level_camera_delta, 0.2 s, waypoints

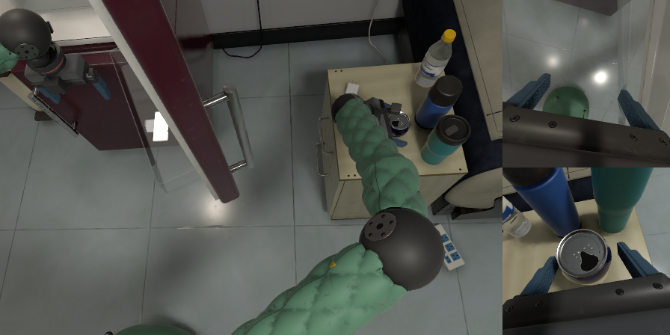R 312 1051 515, 74 67 9, 12 0 -99, 96. L -466 755 485, 0 100 0, 100 0 3, 110. Camera 1624, -9 93 36, 100 10 0

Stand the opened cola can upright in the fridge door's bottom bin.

R500500500500500500465 L500500500500500500500
